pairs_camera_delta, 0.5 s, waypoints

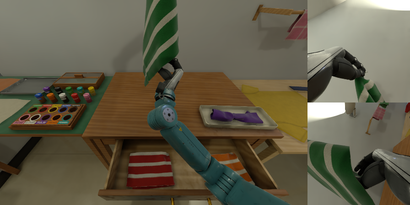R 32 -160 415, -44 -84 32, 88 -33 36, 19, tips 15 31 125, 21 66 125, 4 64 125. L 28 -425 208, 31 -14 94, 10 99 11, 0, tips 16 -46 124, 23 -52 126, 3 -44 124. Base. Head 0 42. Camera 1307, 0 -74 -67

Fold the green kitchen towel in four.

R: grip=-18 thumb thumb_x=+0 thumb_y=+9 thumb_z=+0 index index_x=+0 index_y=-8 index_z=+1 middle middle_x=+0 middle_y=-11 middle_z=+0 | L: position x=+0 y=+0 z=+0 thumb thumb_x=+3 thumb_y=-28 thumb_z=-14 index index_x=-4 index_y=+21 index_z=-10 middle middle_x=+2 middle_y=+7 middle_z=-5
